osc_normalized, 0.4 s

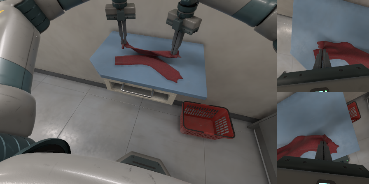R 667 -26 892, 2 0 -100, -57 -82 -1, 2. L 693 248 893, 1 0 -100, 34 -94 0, 4. Base. Camera 127 19 1250, 57 15 -81, 25 -97 0

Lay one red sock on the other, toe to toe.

[-0.313, -0.032, -0.275, -0.001, -0.001, -0.013, 1.00, -0.290, -0.029, -0.273, 0.000, 0.000, -0.019, 1.00, 0.000, 0.000, 0.000]
